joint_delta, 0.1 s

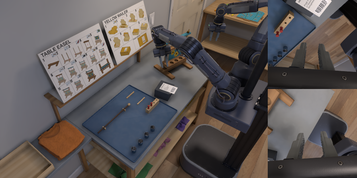R joints -55 -3 -49 112 -23 73 70, 345 -261 322, 0 0 -100, -84 -54 0, 32. L joints 5 42 25 70 -34 104 -26, 478 204 293, -40 13 -91, -73 -64 23, 23. Torso joints 552. Base. Camera -66 1236 1159, 45 -57 -69, -79 -61 0

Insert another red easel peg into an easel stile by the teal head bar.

R500499500500499500501500 L500499500501500500501500 B500553500
